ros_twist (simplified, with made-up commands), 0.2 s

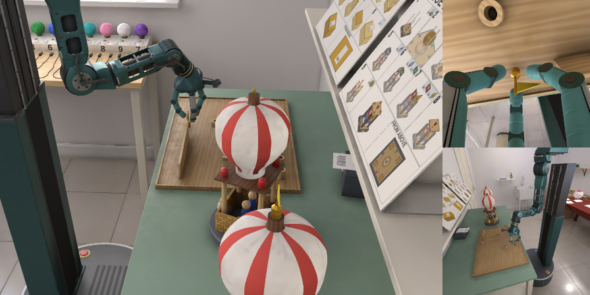R 371 171 58, 2 -1 -100, -68 -73 -1, 31, tips 0 -24 152, 20 12 153, -20 12 152. Base. Camera 507 -1226 838, -2 84 -54, 100 3 1

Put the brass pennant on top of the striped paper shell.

twist: {linear: {x: -0.012, y: 0.001, z: -0.017}, angular: {x: 0.04, y: 0.05, z: 0.11}}
gripper: {position: 0.036}
thumb: {thumb_x: 0.000, thumb_y: 0.000, thumb_z: 0.000}
index: {index_x: 0.000, index_y: 0.000, index_z: 0.000}
middle: {middle_x: 0.000, middle_y: 0.000, middle_z: 0.000}
cmd_vel: {linear: {x: 0.000, y: 0.000}, angular: {z: 0.00}}
